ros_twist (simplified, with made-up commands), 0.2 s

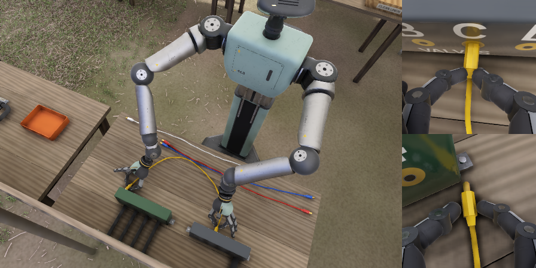R 691 -318 856, 68 -22 -70, -28 -96 2, 16, tips 0 -18 144, 23 102 129, 0 16 146, -23 102 129. L 648 155 896, 58 19 -79, 11 -98 -15, 1, tips 0 11 143, 23 -79 144, 0 -8 146, -23 -79 145. Base. Camera 941 143 2148, -46 -20 -86, -49 87 6

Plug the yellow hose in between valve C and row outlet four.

right_twist: {linear: {x: 0.000, y: 0.000, z: 0.000}, angular: {x: 0.00, y: 0.00, z: 0.00}}
right_gripper: {position: 0.000}
right_thumb: {thumb_x: 0.000, thumb_y: 0.011, thumb_z: 0.003}
right_index: {index_x: 0.000, index_y: 0.000, index_z: 0.000}
right_middle: {middle_x: 0.000, middle_y: -0.011, middle_z: 0.000}
right_ring: {ring_x: 0.000, ring_y: 0.000, ring_z: 0.000}
left_twist: {linear: {x: 0.000, y: 0.000, z: 0.000}, angular: {x: 0.00, y: 0.00, z: 0.00}}
left_gripper: {position: 0.000}
left_thumb: {thumb_x: 0.000, thumb_y: 0.000, thumb_z: 0.000}
left_index: {index_x: 0.000, index_y: 0.000, index_z: 0.000}
left_middle: {middle_x: 0.000, middle_y: 0.000, middle_z: 0.000}
left_ring: {ring_x: 0.000, ring_y: 0.000, ring_z: 0.000}
cmd_vel: {linear: {x: 0.000, y: 0.000}, angular: {z: 0.00}}
